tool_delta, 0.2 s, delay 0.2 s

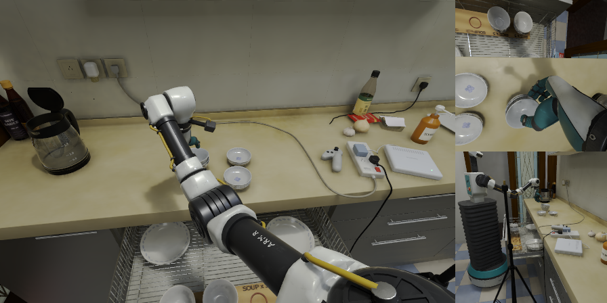R -113 480 597, 25 76 61, -48 64 -60, 46, tips 15 16 124, 21 77 125, 4 77 125, -13 78 121, -28 80 109. Base. Head -38 37. Camera 1487, 1 62 79, 100 -1 0

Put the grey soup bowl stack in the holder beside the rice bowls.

R485508508502493470501t500500500i500501500l500500500 B500500500
